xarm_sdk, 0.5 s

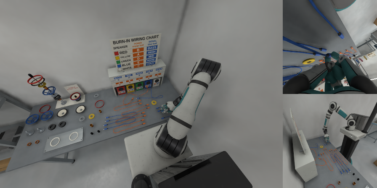R 355 -194 48, 10 61 -79, 12 78 61, 23, tips 0 35 66, -12 14 88, 9 5 141, -12 6 141, 16 4 81. Base. Camera 12 160 919, 57 -20 -80, -33 -94 0
arm.set_servo_cartesian([354.8, -194.4, 48.0, 142.2, 0.1, 171.2])
arm.set_gripper_position(125)
arm.move_thumb(0.0, 34.8, 66.1)
arm.move_index(-12.4, 13.7, 88.4)
arm.move_middle(9.4, 5.1, 140.6)
arm.move_ring(-12.1, 5.8, 140.9)
arm.move_little(16.4, 4.2, 81.3)
base.move(0.0, 0.0, 0.0)

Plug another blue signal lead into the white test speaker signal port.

arm.set_servo_cartesian([440.5, -219.7, 97.3, 145.3, 2.7, 140.5])
arm.set_gripper_position(42)
arm.move_thumb(0.0, 30.9, 95.1)
arm.move_index(5.9, -2.1, 23.6)
arm.move_middle(-1.4, 2.6, 134.4)
arm.move_ring(-1.1, 3.2, 135.9)
arm.move_little(-4.7, 4.8, 19.5)
base.move(-0.1, 0.1, 0.0)
